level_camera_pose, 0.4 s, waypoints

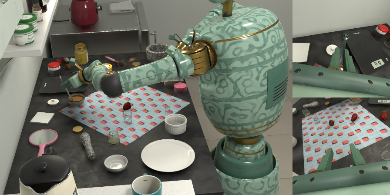R 49 911 1858, -69 56 -46, -56 0 83, 44. L -396 921 1756, -77 50 39, 45 0 89, 11. Base. Camera 1016, -2 49 87, 100 3 0
R512728715431556454444500583044 L401730689423550539545500589011 B500500500

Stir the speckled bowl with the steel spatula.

L404730686423550539545500589007
